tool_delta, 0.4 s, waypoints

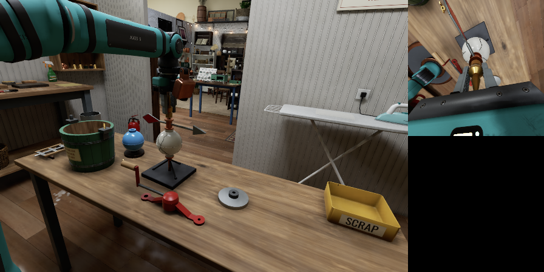R -124 185 735, 0 100 0, 68 0 73, 28. Camera 471, 2 36 93, 100 -5 0

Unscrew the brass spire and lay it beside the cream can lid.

R500500500500500384472
